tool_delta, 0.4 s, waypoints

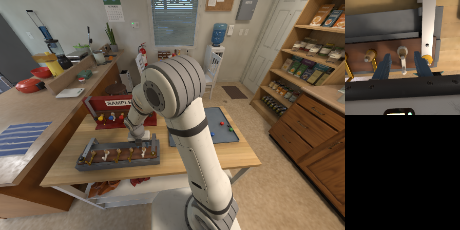R -180 608 384, 0 100 5, 100 0 9, 45. Base. Camera 731, 0 68 73, 100 0 0

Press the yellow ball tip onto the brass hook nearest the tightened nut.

R598593490500498500500 B500500500
